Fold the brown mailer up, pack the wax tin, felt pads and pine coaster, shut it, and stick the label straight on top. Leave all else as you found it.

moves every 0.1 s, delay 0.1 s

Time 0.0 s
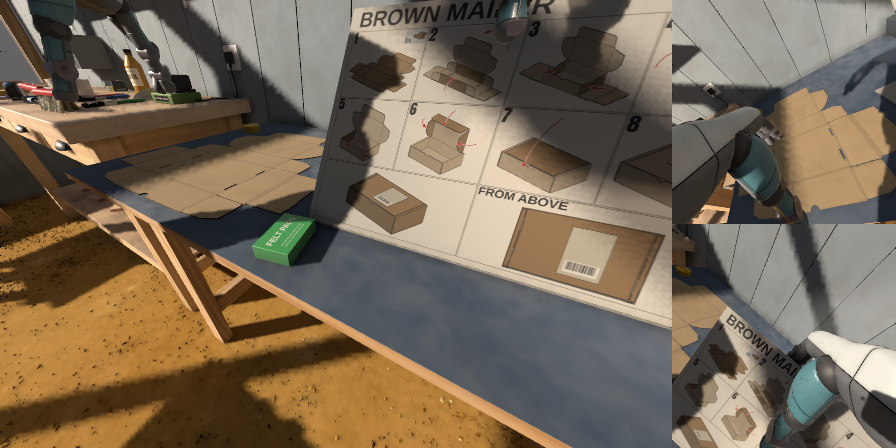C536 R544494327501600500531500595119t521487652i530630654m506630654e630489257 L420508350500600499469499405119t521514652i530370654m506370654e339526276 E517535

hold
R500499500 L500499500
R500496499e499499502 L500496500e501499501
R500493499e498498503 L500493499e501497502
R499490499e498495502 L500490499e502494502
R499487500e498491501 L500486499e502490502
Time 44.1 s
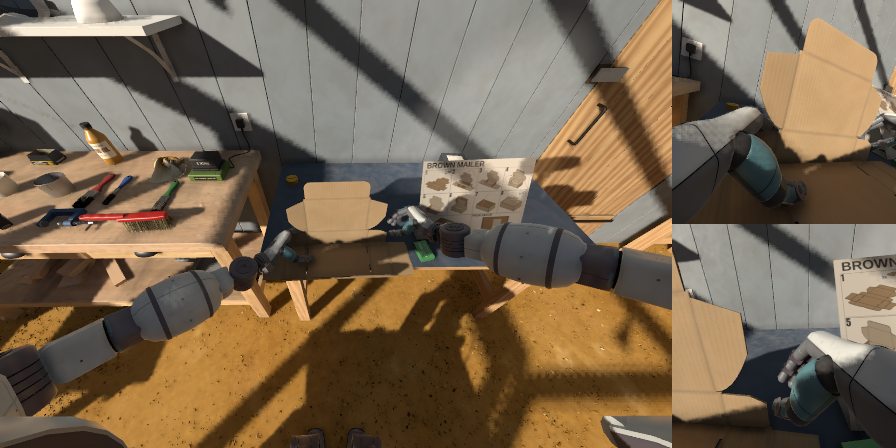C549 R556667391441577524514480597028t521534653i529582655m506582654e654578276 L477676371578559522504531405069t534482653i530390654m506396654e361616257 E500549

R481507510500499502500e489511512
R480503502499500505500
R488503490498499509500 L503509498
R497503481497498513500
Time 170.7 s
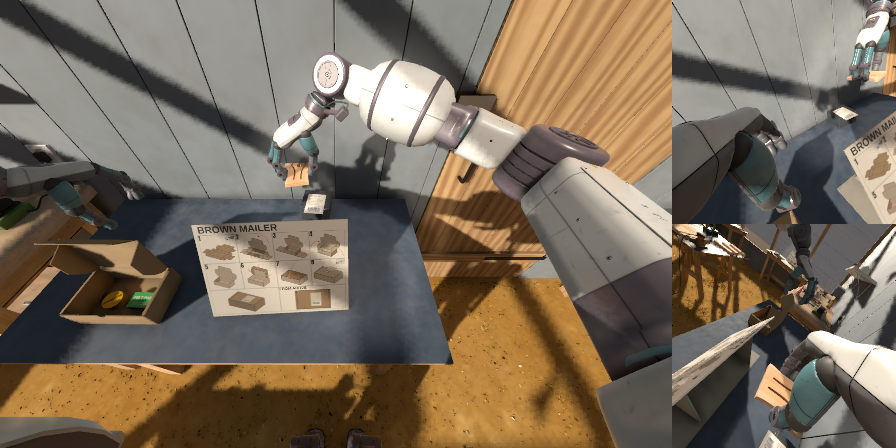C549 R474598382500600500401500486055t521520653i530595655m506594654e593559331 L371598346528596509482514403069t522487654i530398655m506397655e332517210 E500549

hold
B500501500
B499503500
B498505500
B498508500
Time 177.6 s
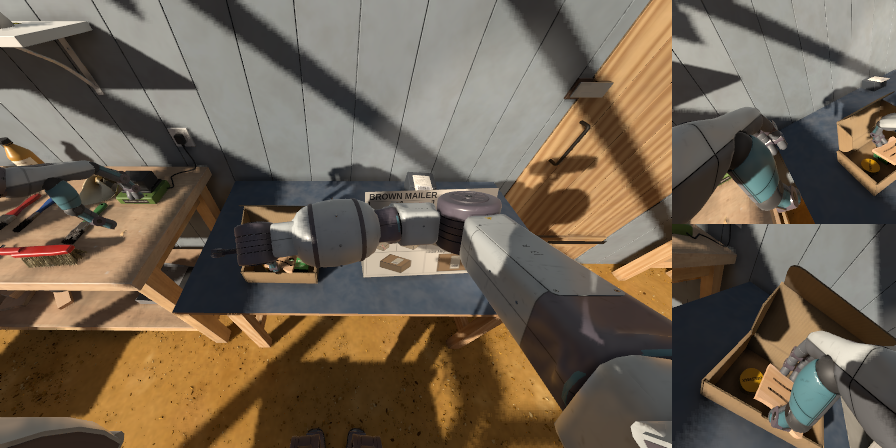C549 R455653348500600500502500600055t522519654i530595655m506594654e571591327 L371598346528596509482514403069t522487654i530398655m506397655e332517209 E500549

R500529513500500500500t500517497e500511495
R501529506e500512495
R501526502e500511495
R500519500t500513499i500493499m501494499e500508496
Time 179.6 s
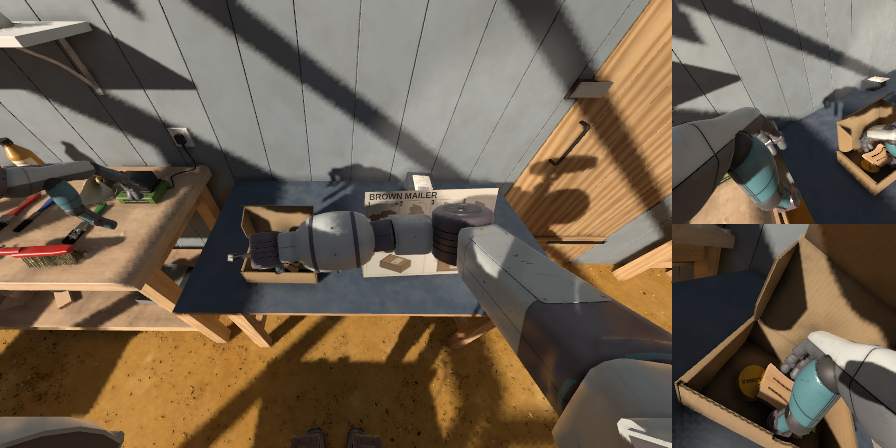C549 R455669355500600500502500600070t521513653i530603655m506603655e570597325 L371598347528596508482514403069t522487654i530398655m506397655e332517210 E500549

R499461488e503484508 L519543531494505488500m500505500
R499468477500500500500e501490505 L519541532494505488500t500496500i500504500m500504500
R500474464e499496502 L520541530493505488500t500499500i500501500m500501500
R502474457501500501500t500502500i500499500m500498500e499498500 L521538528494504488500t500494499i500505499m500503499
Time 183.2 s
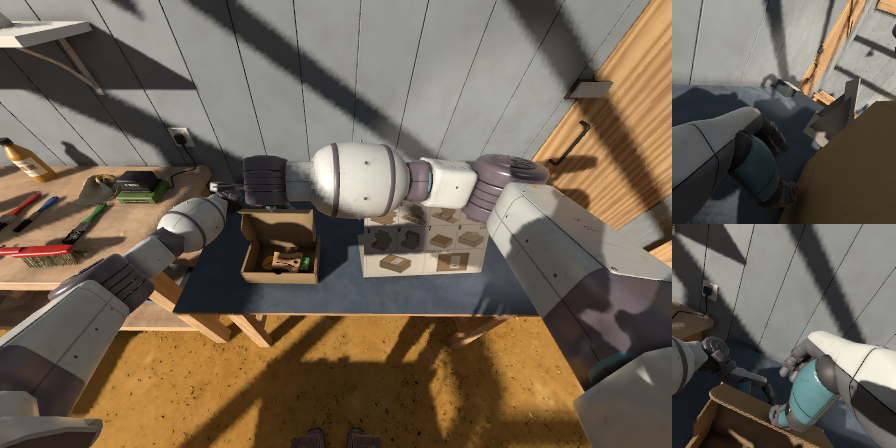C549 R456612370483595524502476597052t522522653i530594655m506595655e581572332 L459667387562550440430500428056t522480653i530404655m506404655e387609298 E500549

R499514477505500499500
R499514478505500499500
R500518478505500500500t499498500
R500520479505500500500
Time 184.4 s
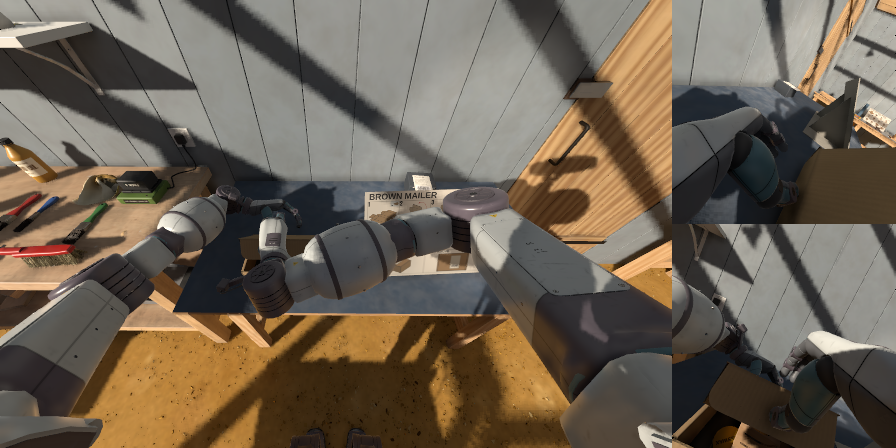C549 R456636349483583554502446584055t521520653i530594655m506595655e575589328 L459667387562550440430500428055t522479653i530404655m506404655e387609298 E500549

R500515499505500499500e496508497
Rt499501501e498503499
R500502503t499502501 Lt500503501
R500503502500500500500
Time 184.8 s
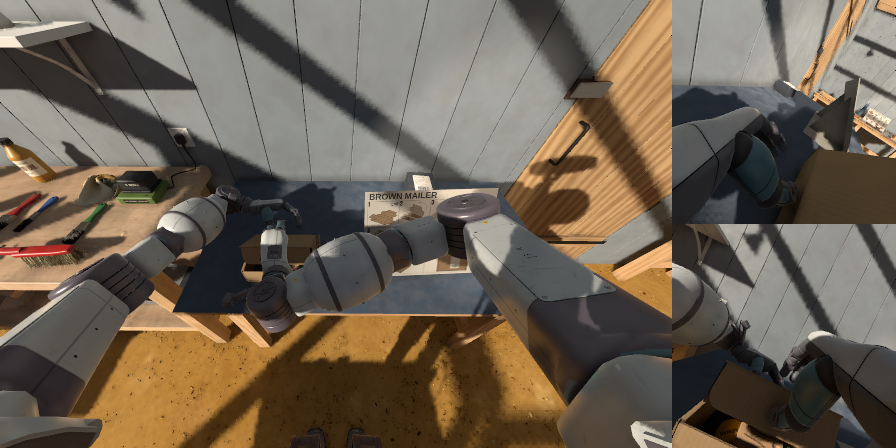C549 R456641347484580558501441581055t521519653i530594655m506595655e573592326 L459667387562550440430500428054t521478653i530404655m506404655e387609298 E500549

Rt500503500 Lt500504501
hold
R501507501t500503499 L501501499t501505500
R501514499t500503499
R500517498e498508497 Lt501506500
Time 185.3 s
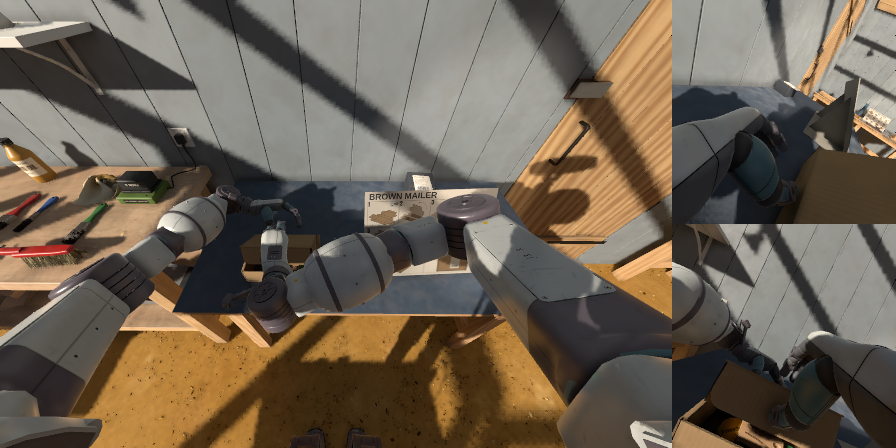C549 R456642347483580558501442581053t521521654i530594655m506595655e573593326 L458667387562550440430500428054t521478653i530404655m506404655e387608298 E500549

R500517498e497506497
R500516497500500499500e498507497 Lt501507501
R500516495498500499500e498508496
R500515494494501499500e498508497
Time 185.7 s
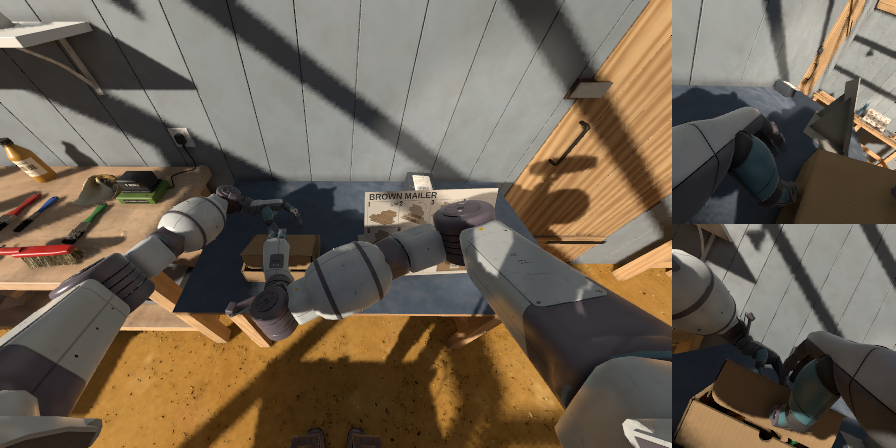C549 R456648345484580558501442581052t522522653i530594655m506595655e572596324 L459667388562550440430500428055t521479653i530404655m506404655e387609298 E500549

R499511494492502498500e497506497 Lt501506500
R499507495494501498500e498504498 Lt501505500
hold
R500502499499500499500t500499501 Lt500501500
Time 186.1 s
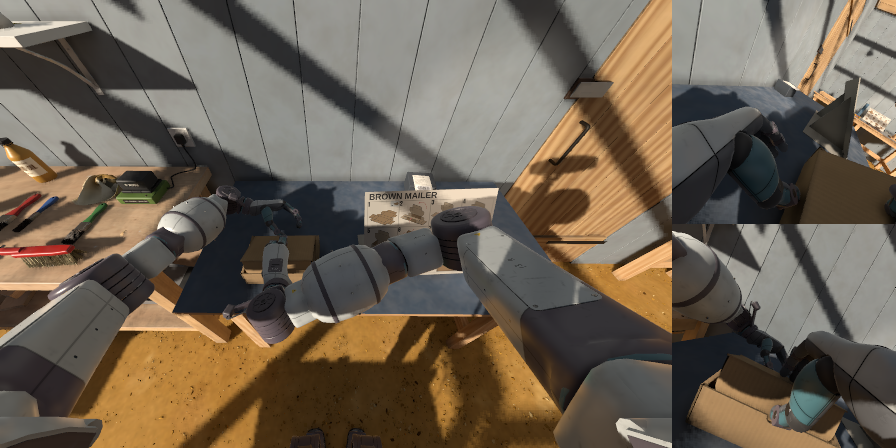C549 R456653342486585551501449586052t521522653i530594655m506595655e572599323 L459667387562550440430500428060t522484654i530404655m506404655e387609298 E500549

hold
Rt500499500 Lt500499500
R500502499496500499500m500497500
R499504496489500498500 Lt500498500
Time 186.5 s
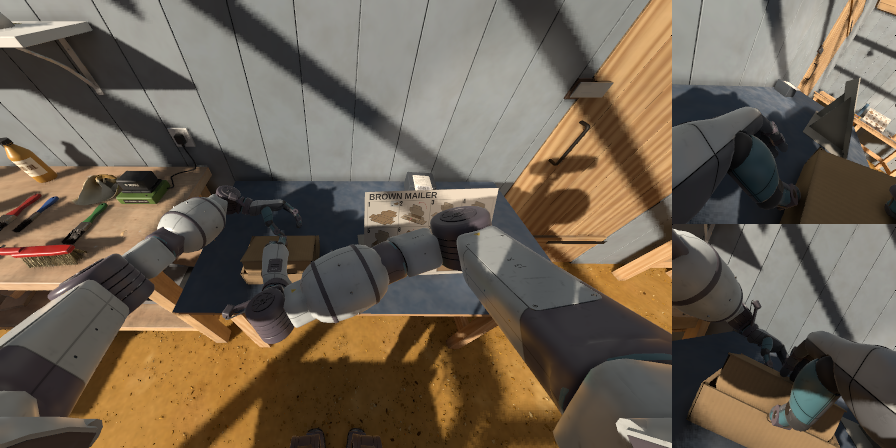C549 R456653341487586550501450586054t521522654i530594655m506597655e571599323 L459667387562550440430500428060t522484654i530404655m506404655e387609298 E500549

R498506494485500496500m500496499e500499500 Lt499498500
R497509495484500494500e496499501 Lt499497500
R497510497484501494500m500496499e494500501
R498513499484502494500m500496499e494502500
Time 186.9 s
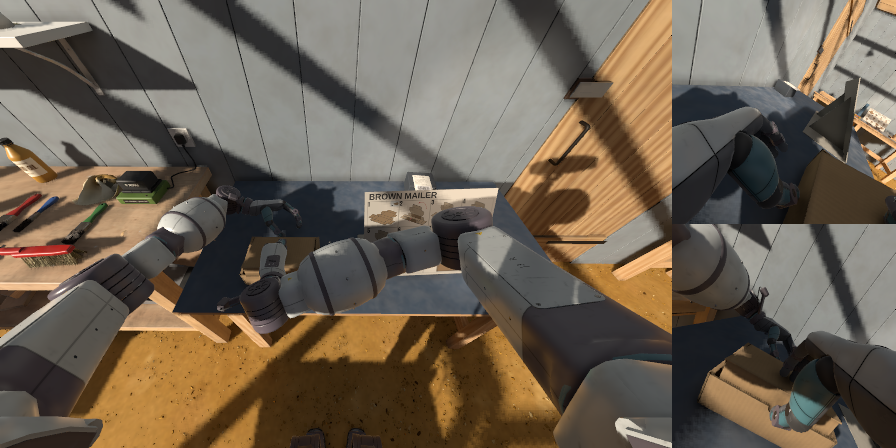C549 R455656339492594534498466594053t521522653i530594655m506595654e571599323 L459667387562550440430500428058t521482654i530404655m506404655e386609298 E500549

R499511501488502495500
R499506501494501497500m500498500
Rm500501500
Rm500502501
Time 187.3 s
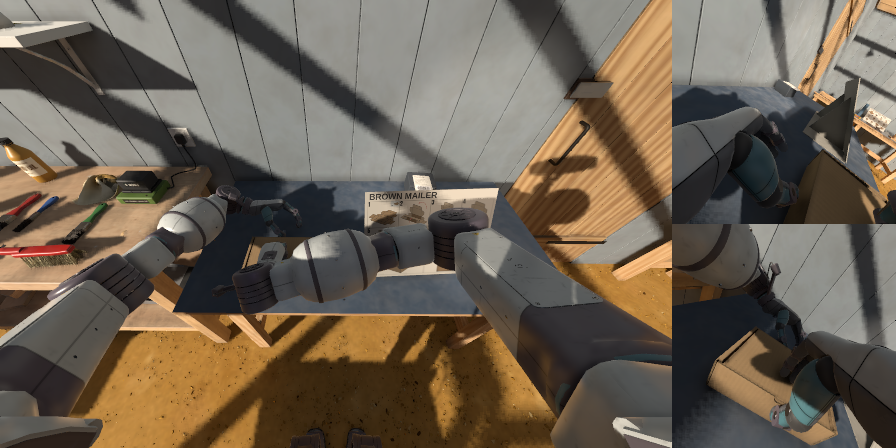C549 R455660338500598518499482598051t521522653i530595655m506592654e569599323 L459667387562550440430500428057t521481654i530404655m506404655e387609298 E500549

Ri500499499
hold
Rm500501500
R503496499499499501500m500502500 L494498503
R510484497499499504500m500502501 L481495508500499500500
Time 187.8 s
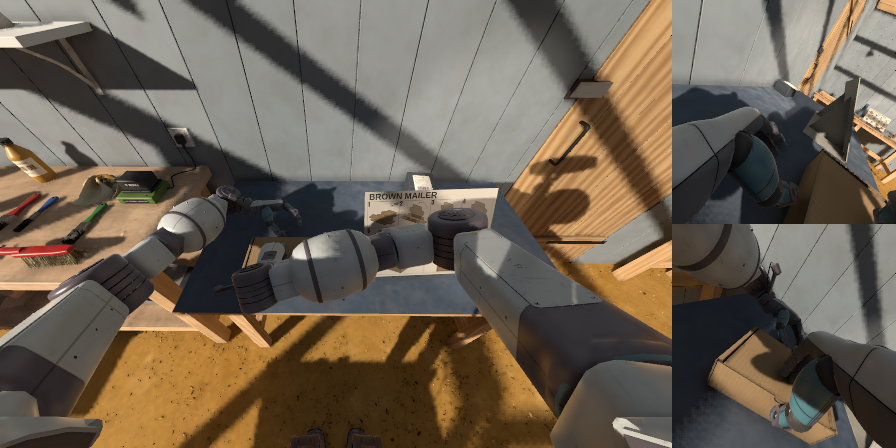C549 R455660338500598518499482598052t521522653i530594654m506594654e569599323 L459667387562550440430500428057t521480654i530404655m506404655e387609298 E500549

R517472497501498506500t500503500i500498500m500497500e529488501 L471491511500498500500
R522467499502497506500t500505500i500495500m500496500e535482502 L468489510500497501500
R525466501502495505500i500492501m500495500e539478501 L466487507501495502500
R530465503504493503500t500504500i500497500m500495500e544475499 L462484502502493503500
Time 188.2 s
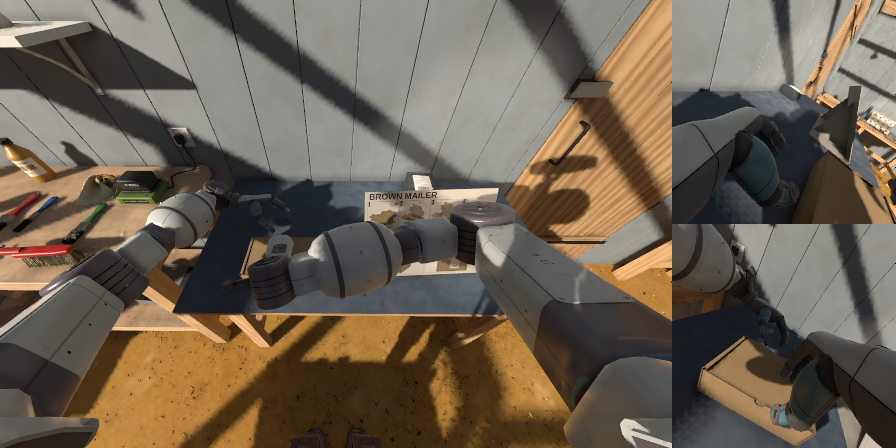C549 R462648337491598519497481598046t521525653i530591654m506592654e579595324 L446663392564551442433499426056t521480654i530404655m506404655e385606299 E500549

R533464504505492502500t500503500i500496500m500495500e548471497 L459480497504491504500
R534463505505491502500t500503500i500497500m500496500e550469494 L457477493505490506500
R534464506506491502500t500503500e552468490 L456475489506490507500t500497500i500503500m500503500
R535465508506491502500i500499500e553468484 L457475485507492507500t500495500i500505500m500505500
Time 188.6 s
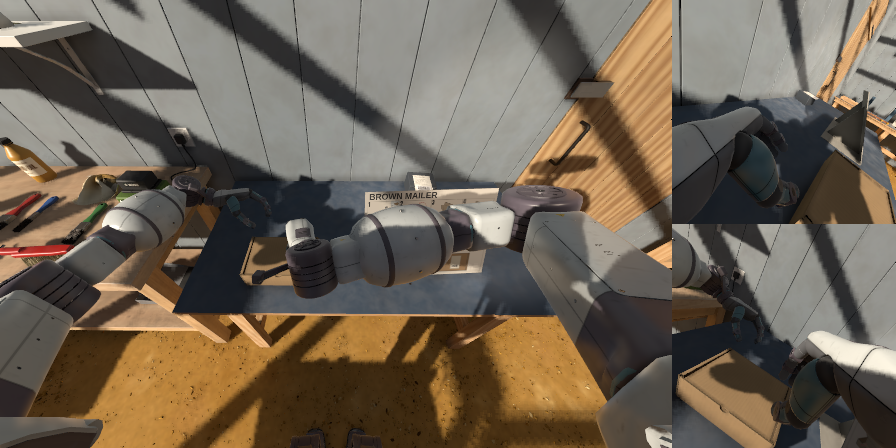C549 R476632339485596525485473595038t521528653i530586654m506586654e600583322 L429654391566559454444499417056t521480654i530404655m506404655e370600288 E500549

R537467510506492502500t500499500e555469478 L460478480509496508500t500495500m500505500
R539471511505492502500t500501500i500499500e557471472 L462480475511500510500t500495500i500505500m500505500
R540475514505491502500t500506499i500495499m500498499e558472466 L464481471513504511500t500496500i500505500m500505500
R541477516506491502500t500501500i500501500m499500500e557473459 L465483467515508512500t500495500i500505500m500505500
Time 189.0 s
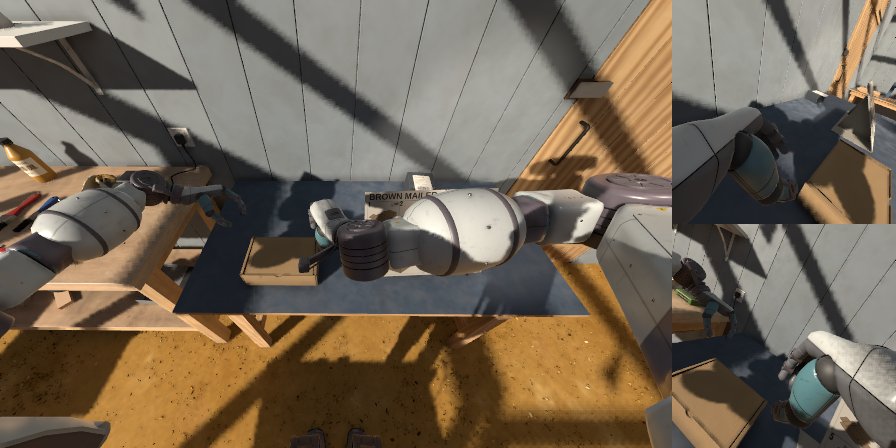C549 R492618344479593531474464590036t521529653i530585654m506586654e623569313 L411645382559574467447505415045t521475654i530410655m506410655e352590272 E500549

R543479518506491502500t500501500i500501500m500500501e554475453 L467484464515511512500t500495500i500505500m500505500
R544481520506491502500t500498501m500501501e551477450 L467484463515511512500t500495500i500505500m500505500
R545484521506491502500e546480448 L467487462515511513500t500495500i500505500m500505500
R545485521506491502500e540482448 L466486463516511513500t500495500i500505500m500505500
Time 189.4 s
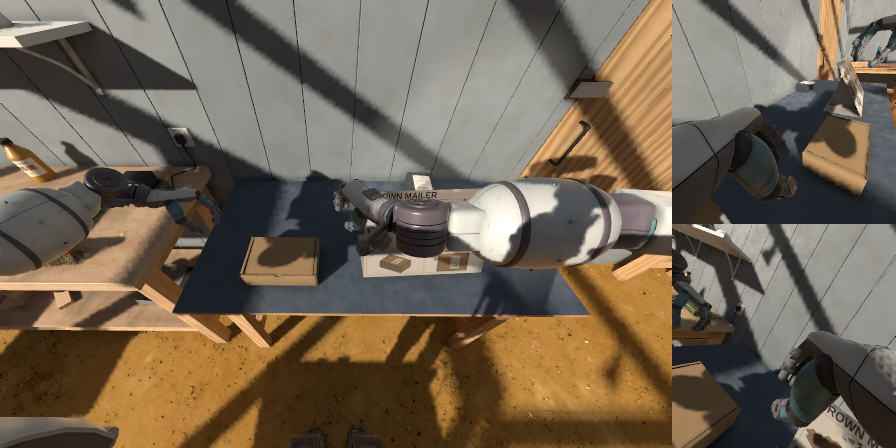C549 R510609352473589537463455581034t521531653i530585654m506586655e646558294 L395639367539590480434512426033t521469654i530416655m506416655e339577254 E500549

R544483522506491502500e534482450 L466484463516512513500t500495500i500505500m500505500
R545485522505492503500e528485453 L467487462515512513500t500495500i500505500m500505500
R545484522505492503500e523486456 L473489470512509510500t500494500i500505500m500505500
R545485522506491502500e518487462 L486495484506505505500t500494500i500505500m500505500
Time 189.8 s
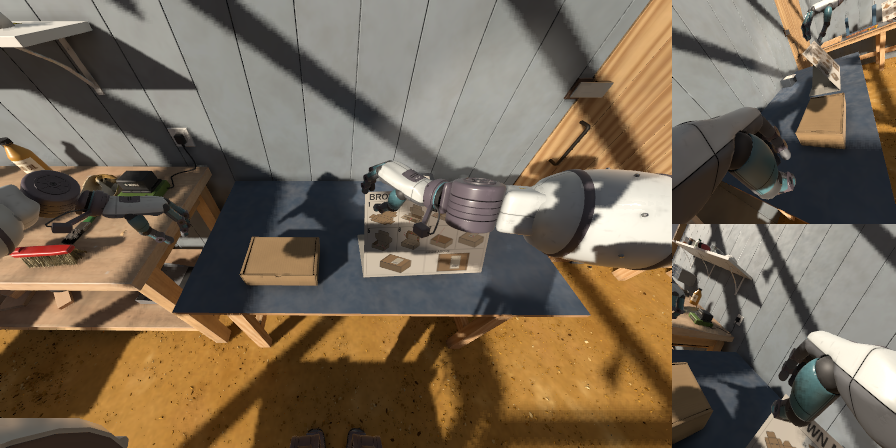C549 R529602361465585540455447572035t521530654i530585654m506586655e661550273 L380633352518598499420514442021t522464654i530422655m506422655e331558236 E500549

R544484523506491502500e514486468 Lt500494500i500505500m500505500
R544486523505491502500e511485473 Lt500494500i500505500m500505500
R541485522505492502500e507480481 Lt500494500i500505500m500505500
R535487518505494502500 Lt500494500i500505500m500505500
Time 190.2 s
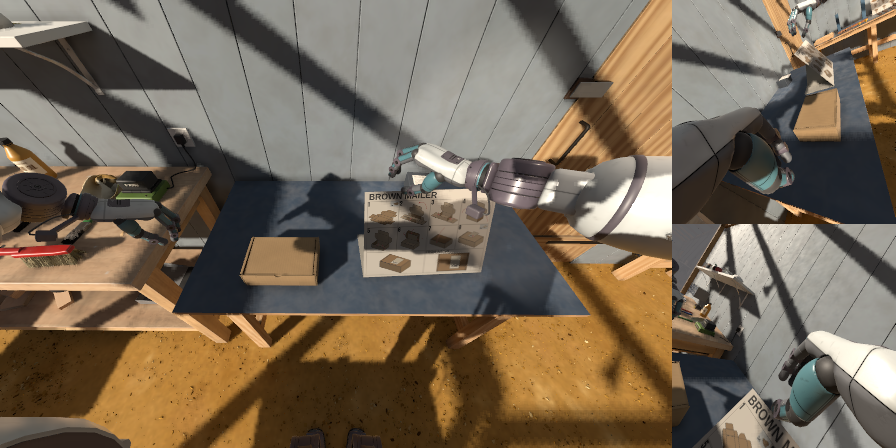C549 R548595370458580543447440560035t521530654i530585654m506586655e668544258 L378633350516599501418514444008t522456654i530428655m506428655e330552232 E500549

R530489515504494501500 Lt500494500i500506500m500505500
R524491511503495501500e500485497 Li500504500m500503500
R514495507 Lt500495498i500504499m500502499
Lt500489496i499508497m500505498
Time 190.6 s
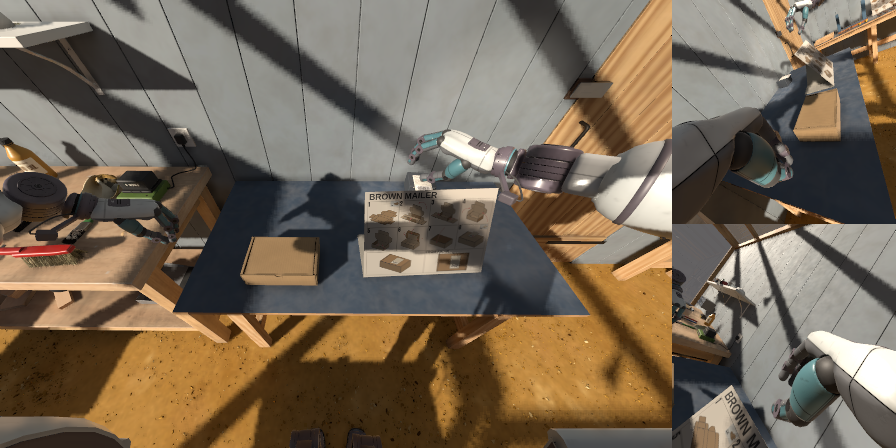C549 R560590376452576544444435552035t521530654i530585654m506586655e669537255 L378633350516599501418514444000t522451654i530434655m506433655e330552232 E500549

Lt501483494i499511496m500506498
Lt501488496i499508497m500504499
Lt501497499i500503499m500500501
Lt501499499i500502499m500499500
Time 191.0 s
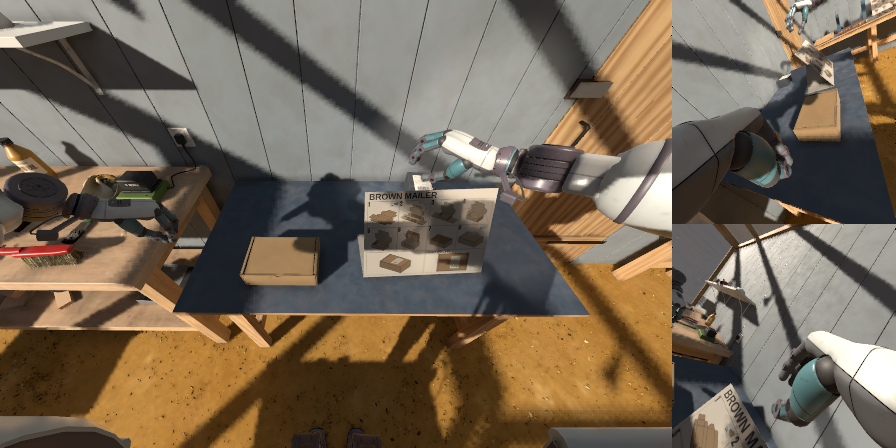C549 R560591376453577543444436552035t521530654i530585654m506586655e669537254 L378633350516599501418514444000t521447653i529434655m506437654e330552232 E500549

Lm500499500 B500498500
Lt500498499 B501494500
B503488500
B504483500
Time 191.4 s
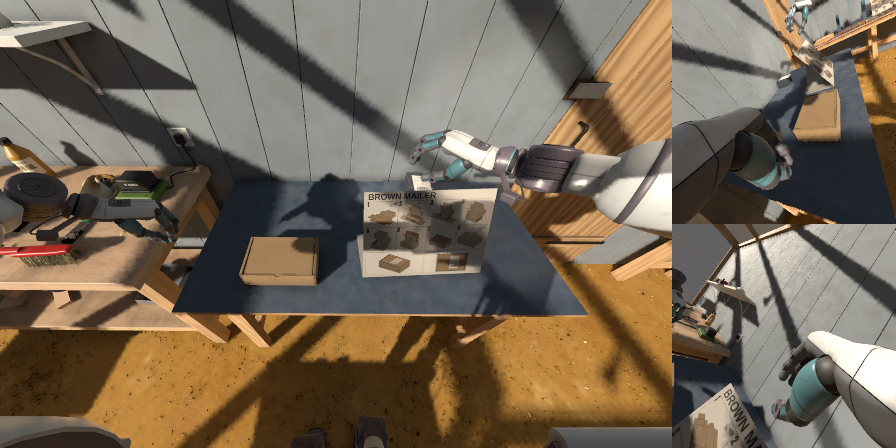C549 R560590376453577543444436552035t521530654i530585654m506586655e669537254 L378633350517599501418514444000t521449652i530434655m506436654e330552232 E500549

B505478500
B506474499
B507470499
B508468499
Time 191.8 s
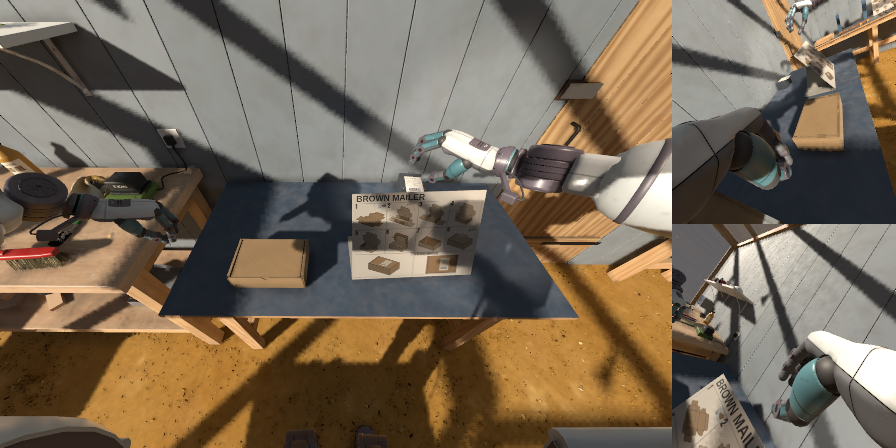C549 R560591376453577543444436552035t521530654i530585654m506586655e667537254 L378633350516599501418514444000t521449652i530434655m506436654e328552232 E500549

B508466500
B508464500
B508463500
B508464499
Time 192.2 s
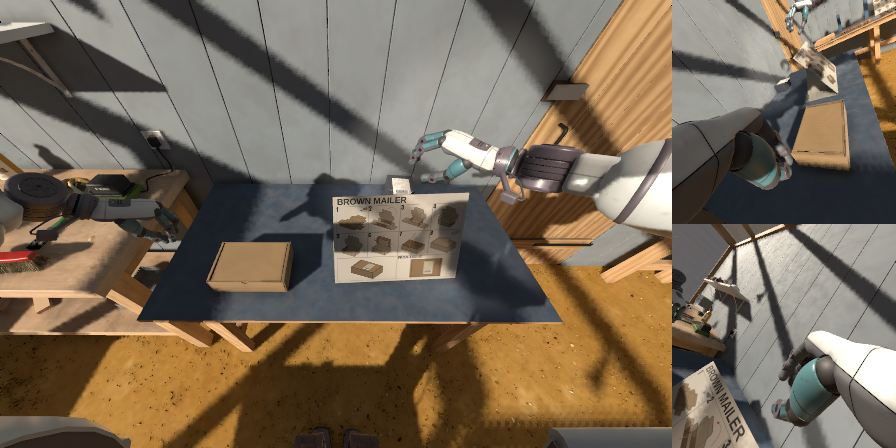C549 R560591376453577543444436552035t521530654i530585654m506586655e667537254 L378633350516599501418514444000t521449652i530434655m506436654e328552232 E500549

B508465499
B508466499
B508468500
B507472500
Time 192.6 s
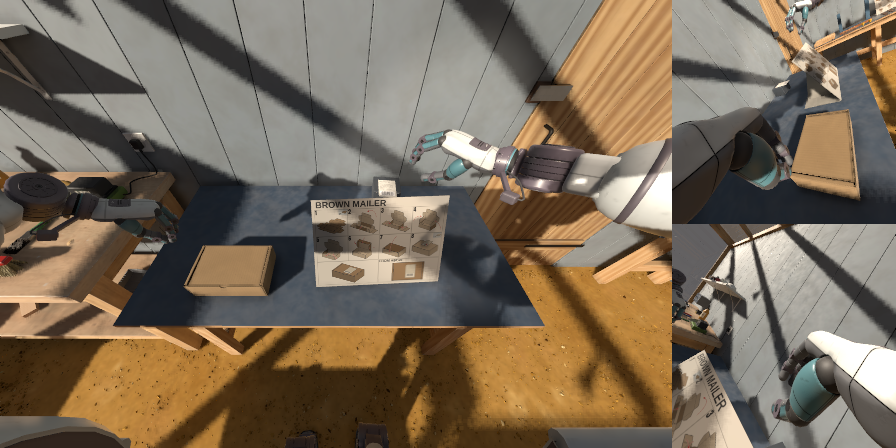C549 R560591376453577543444436552035t521530654i530585654m506586655e667537254 L378633350516599501418514444000t521449652i530434655m506436654e328552232 E500549

B505476500
B504480500
B503485500
B503490500
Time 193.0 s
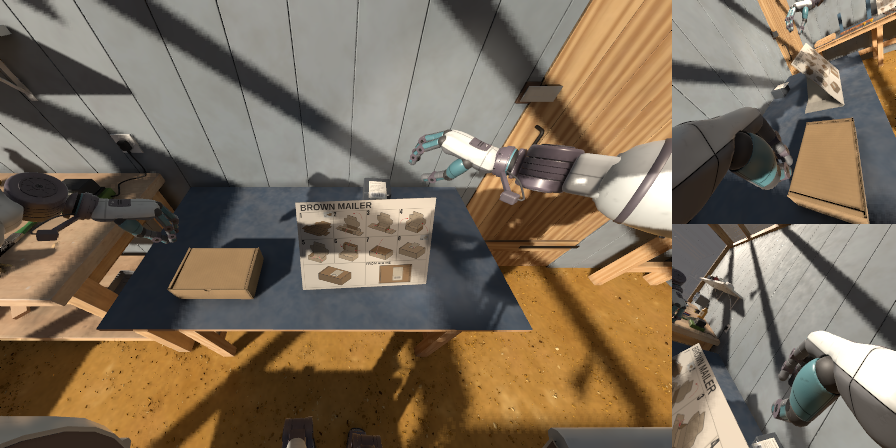C549 R560591376452577543444436552035t521530654i530585654m506586655e667537254 L378633350516599501418514444000t521449652i530434655m506436654e328552232 E500549

B501495499
hold
hold
hold
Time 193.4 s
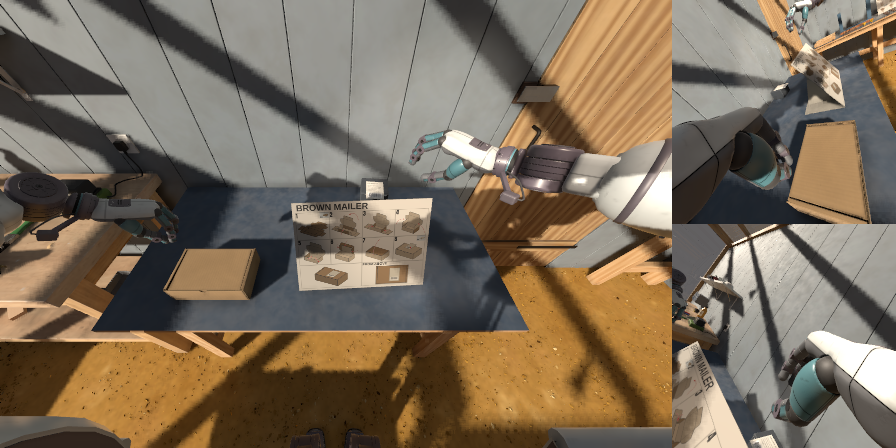C549 R560591376453577543444436552035t521530654i530585654m506586655e669537254 L378633350516599501418514444000t521449652i530434655m506436654e330552232 E500549

hold
hold
R502505514501500502500
R502509528503499503500
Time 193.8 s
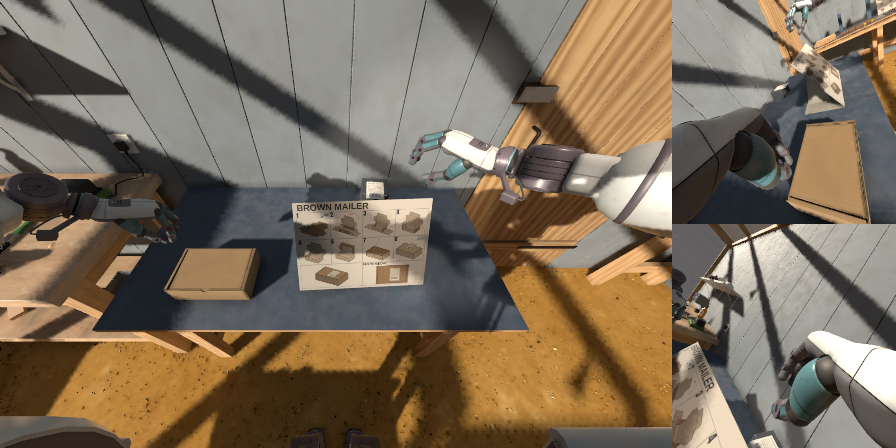C549 R560591377452576544444435552035t521530654i530585654m506586655e669537255 L378633350516599501418514444000t521449652i530434655m506436654e330552232 E500549

R502513535503499504500
R503512541504499504500e489519528
R504515546505499505500e485520534
R504519546505499506500e483525534
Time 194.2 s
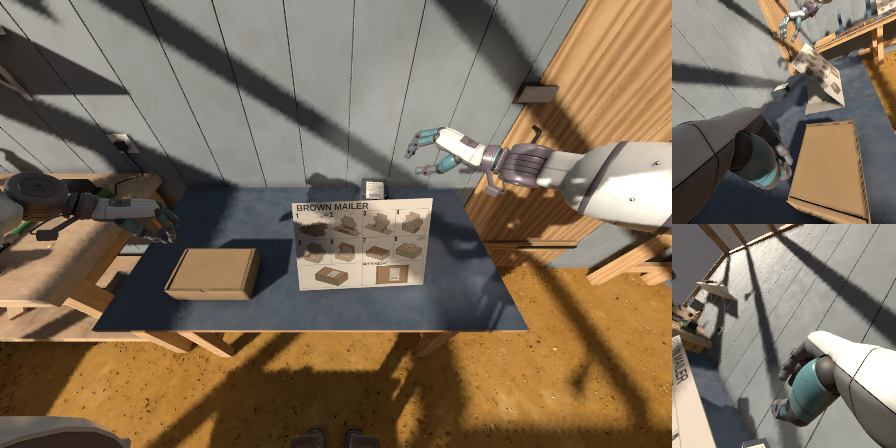C549 R561595393447571546447430547035t521530654i530585654m506586655e665544264 L378633350516599501418514444000t521449652i530434655m506436654e330552232 E500549

R504525541505499505500e482528531
R503530534505499505500e483530526
R502535526505500505500e484531522
R502543517504500504500e485534516
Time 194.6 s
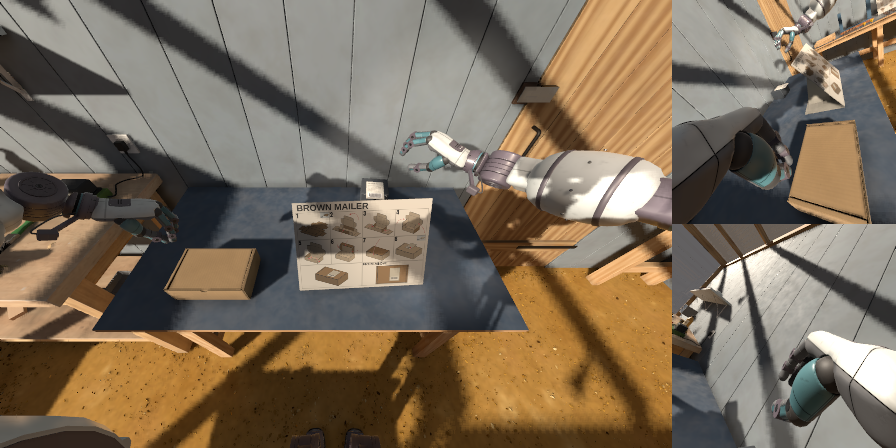C549 R562607409441564549452423541035t521531654i530585654m506586655e658554278 L378633350516599501418514444000t521449652i530434655m506436654e330552232 E500549

R501546510504500503500e485534512
R501551504503500503500e485534510
R500555501503500503500e484535509
R498555502502500503500
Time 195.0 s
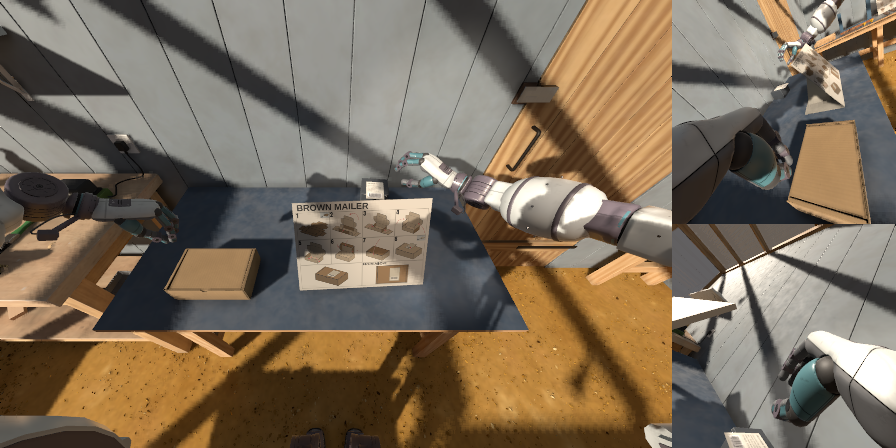C549 R562627414437558552456418537035t521530654i530585654m506586655e651568285 L378633350516599501418514444000t521449652i530434655m506436654e330552233 E500549

R495552505502500502500
R488550510501500501500
R483546513
R487529510
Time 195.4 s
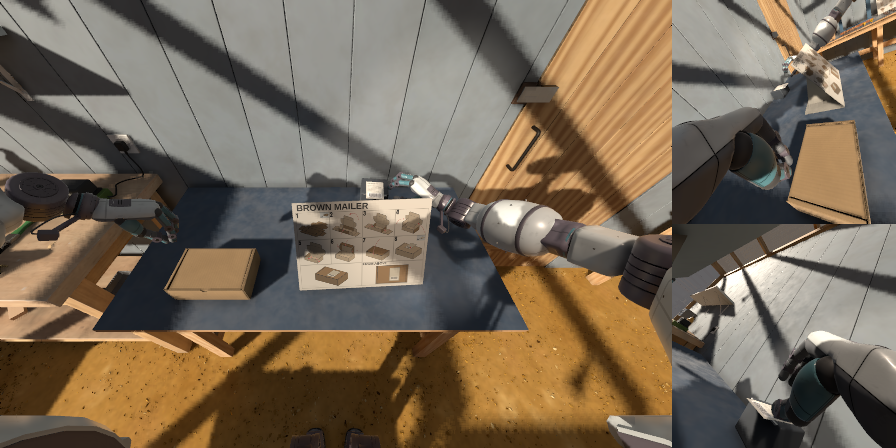C549 R559649417435555552458416535035t521530654i530585654m506586655e641583291 L378633351516599501418514444000t521449652i530434655m506436654e330552233 E500549

R495511504
hold
hold
R496507503
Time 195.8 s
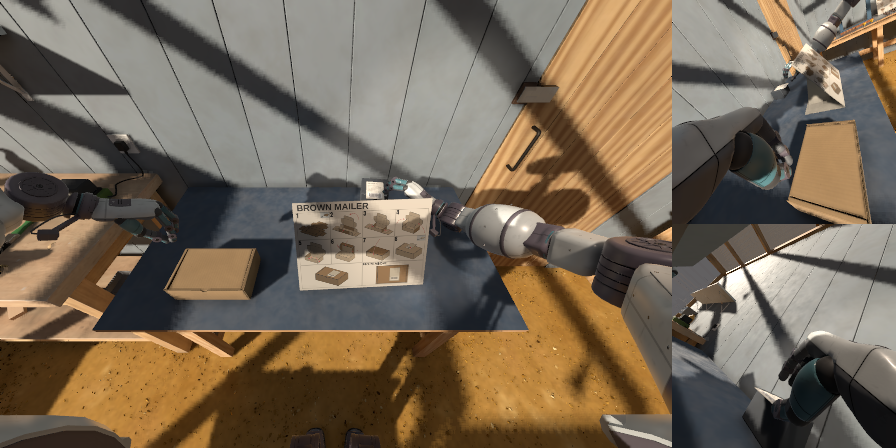C549 R556654418435555553458416535035t521530654i530585654m506586655e636588294 L378633351516599501418514444000t521449652i530434655m506436654e330552233 E500549

R492514508
R489516510e484509512
R490511510e485507511
R490507509e487505509
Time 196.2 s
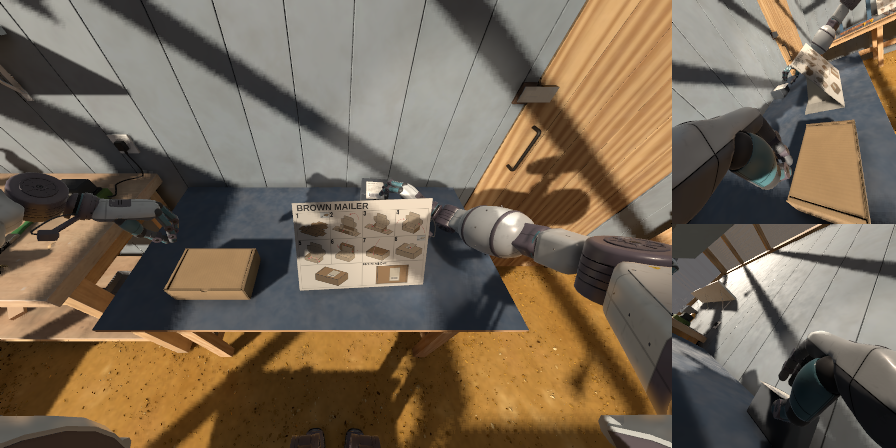C549 R553659421435555552458416535035t521530654i530585654m506586655e632591297 L378633350516599501418514444000t521449652i530434655m506436654e330552232 E500549

R491504508e489504508
R491503507e490504507
R491501507e491503506
R494501505e494502504
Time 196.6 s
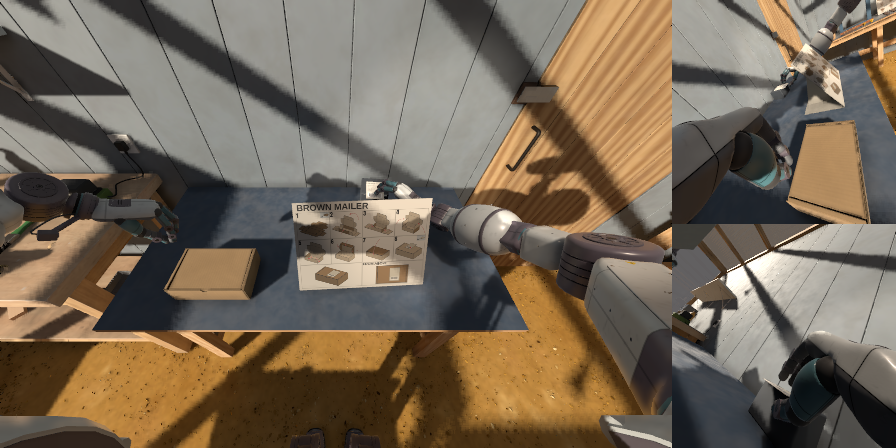C549 R549661425435555553458416535035t521530654i530585654m506586655e626593301 L378633351516599501418514444000t521449652i530434655m506436654e330552233 E500549

Re499501502
hold
Rt500503500i500499501m500497500
Rt500507500i500496501m500494500
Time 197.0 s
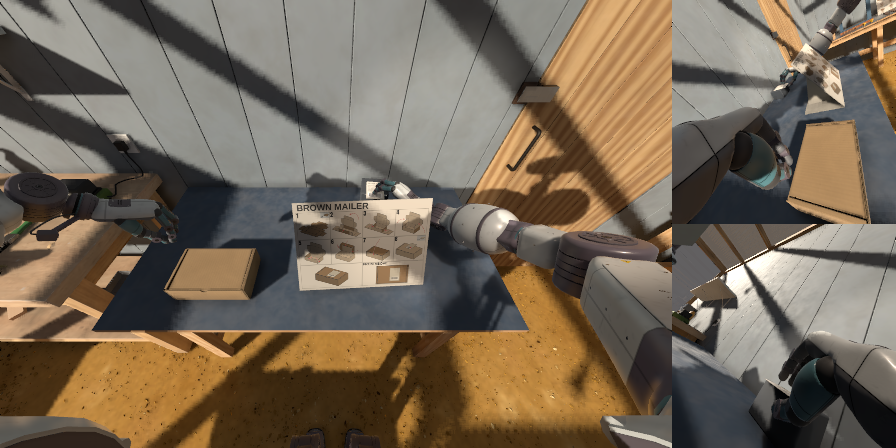C549 R548661425435555553458416535035t521531654i530585654m506586655e625593301 L378633350516599501418514444000t521449652i530434655m506436654e330552232 E500549

Ri500495500
Rt500506500i500493500m500494500
Rt500505500i500493500m500494500
Rt500505500i500494500m500494500
